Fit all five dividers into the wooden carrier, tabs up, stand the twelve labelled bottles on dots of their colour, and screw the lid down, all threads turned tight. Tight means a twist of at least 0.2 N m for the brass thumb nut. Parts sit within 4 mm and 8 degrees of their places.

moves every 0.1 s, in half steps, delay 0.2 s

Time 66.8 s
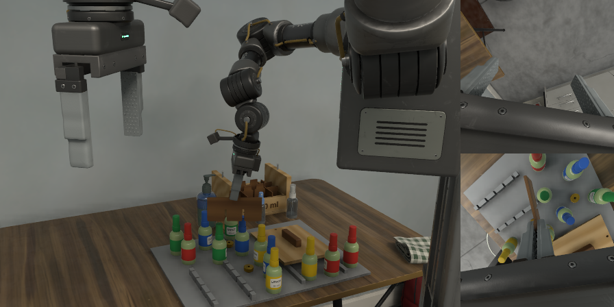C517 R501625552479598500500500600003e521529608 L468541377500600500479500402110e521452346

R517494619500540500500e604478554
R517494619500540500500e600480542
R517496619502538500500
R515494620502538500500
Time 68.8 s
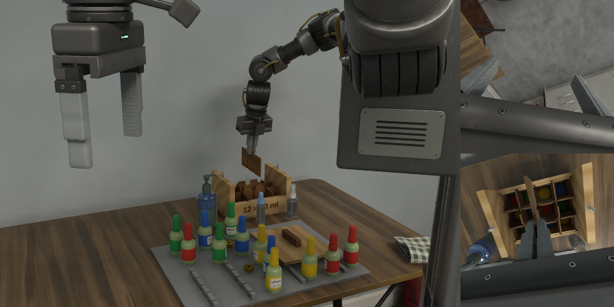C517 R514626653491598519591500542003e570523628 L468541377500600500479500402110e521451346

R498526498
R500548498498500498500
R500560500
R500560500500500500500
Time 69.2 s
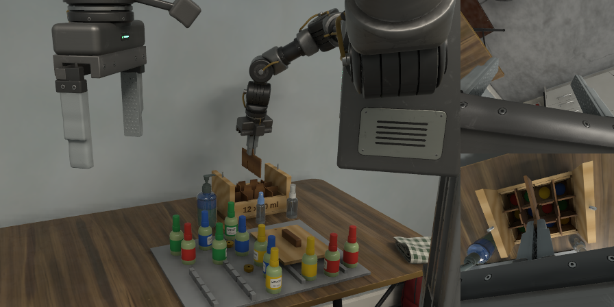C517 R514627653491598519591500542003e569524628 L469541377500600500479500402110e521451346

R500548500
R502532500
R500524500
R500520500
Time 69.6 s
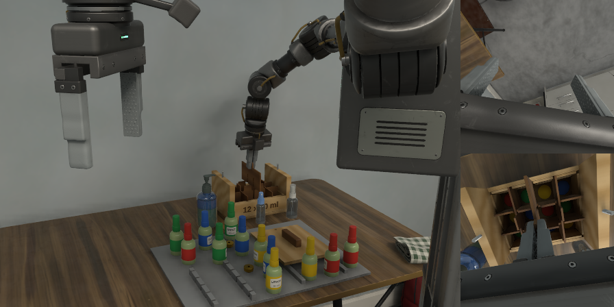C517 R514639653492598519591500542003e564529627 L468541377500600500479500402110e521451346

R500512498
hold
hold
R502500500
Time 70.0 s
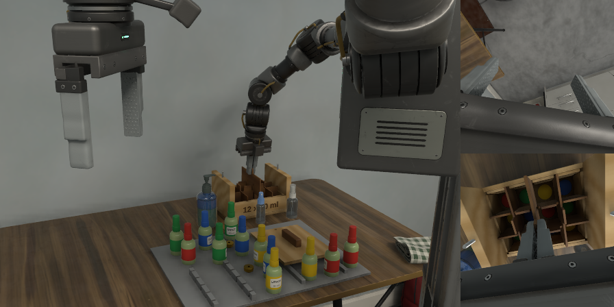C517 R514644653491598519591500542003e562532626 L468541377500600500479500402110e521451346

hold
R500502500
R500506500
R500510500
R500510500
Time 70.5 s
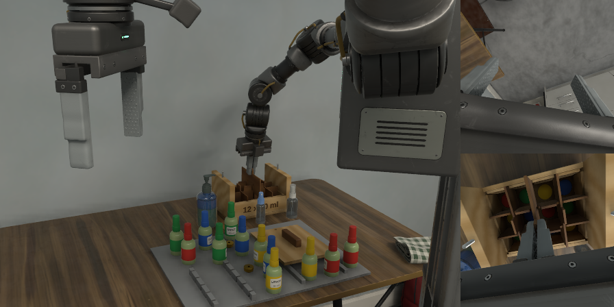C517 R514644653491598519591500542003e562532626 L469541377500600500479500402110e521451346

R500510500
R500510500
R500510500
R500510500
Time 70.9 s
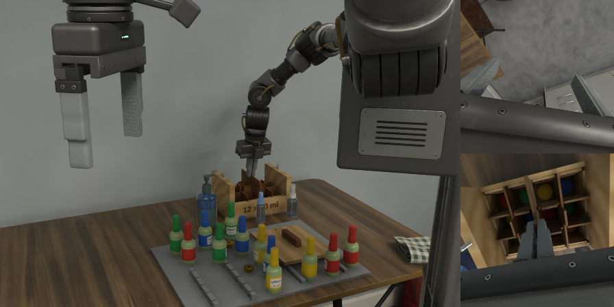C517 R514646653492598519591500542003e561533625 L468541377500600500479500402110e521451346

R500510500
R500510498
R500512498
R500512500
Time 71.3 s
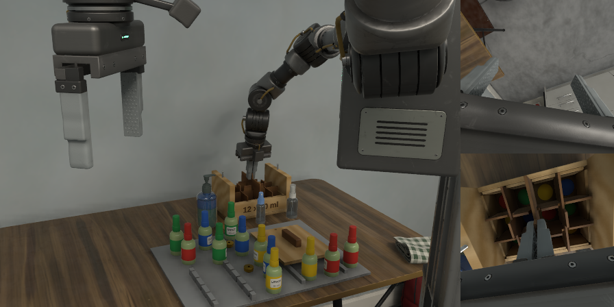C517 R514648653491598519591500542003e560534625 L468541377500600500479500402110e521451346

R502510500
R502510500
R500510500
R500510500
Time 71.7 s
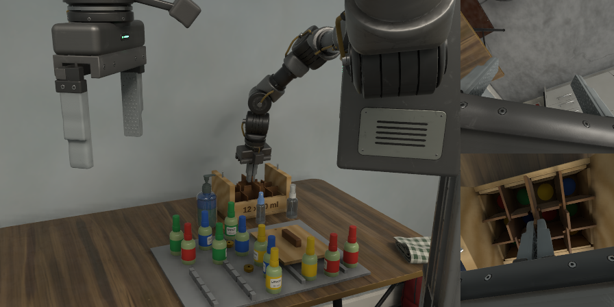C517 R514651653491598519591500542003e559536625 L468541377500600500479500402110e521451346

R500510500
R500510500
R500510500
R500510500
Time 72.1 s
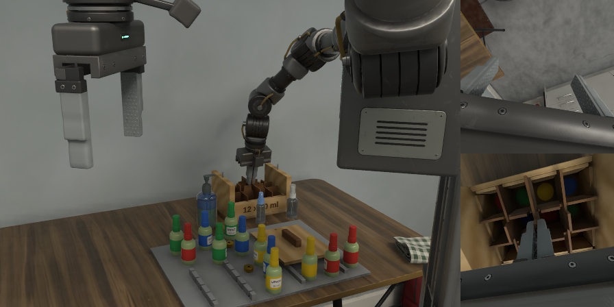C517 R514653653491598519591500542003e558537624 L468541377500600500479500402110e521451346

R500510500
R500512500
R500512500
R500510498
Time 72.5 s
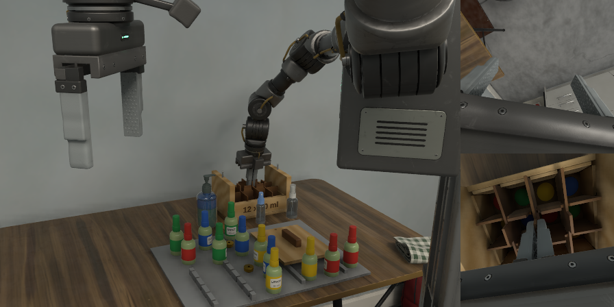C517 R514655653491598519591500542003e557539623 L468541377500600500479500402110e521451346

R500508498
R502506500
hold
R500500500
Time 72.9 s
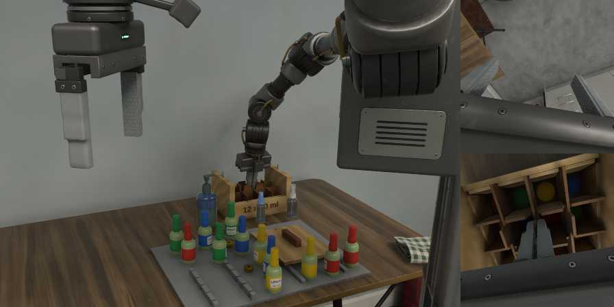C517 R514657652491598519591500542003e556541623 L468541377500600500479500402110e521451346

hold
hold
hold
hold
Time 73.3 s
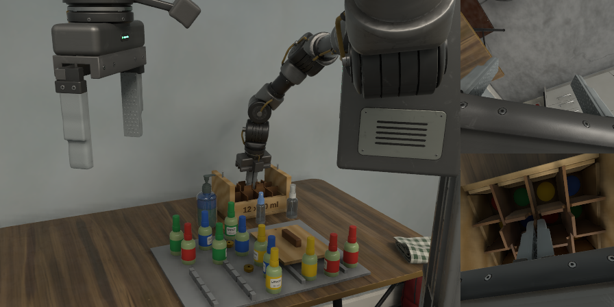C517 R514657653492598519591500542003e556541623 L468541377500600500479500402110e521451346

hold
R500500500500500500526
hold
hold
hold
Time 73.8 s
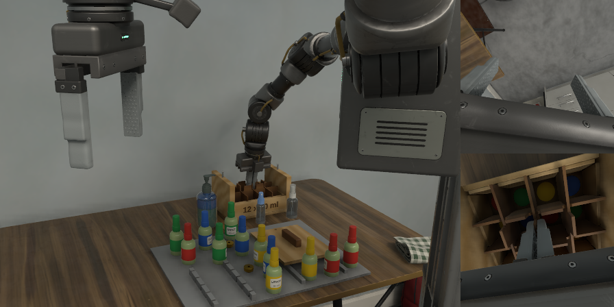C517 R514657653491598519591500542009e556541623 L468541377500600500479500402110e521451346

hold
R502488500
R502466500
R498446490
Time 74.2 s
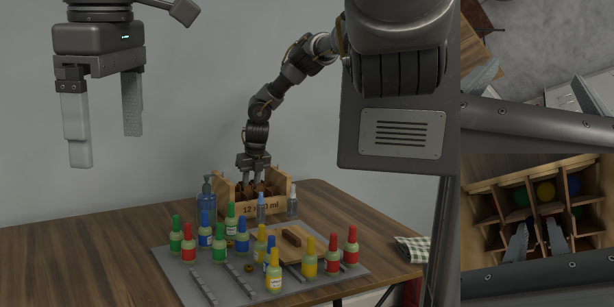C517 R514657652491598519591500542029e556541623 L468541377500600500479500402110e521451346

R493434476
R486438449
R481454421
R474472399
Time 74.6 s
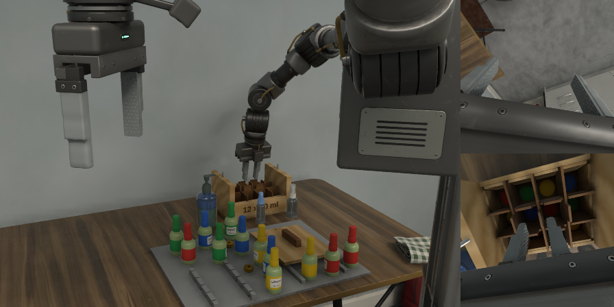C517 R514646649491598519591500542029e561534625 L469541377500600500479500402110e521451346

R472486391
R472492389e460500492
R474496389e449502488
R472496389e443508484
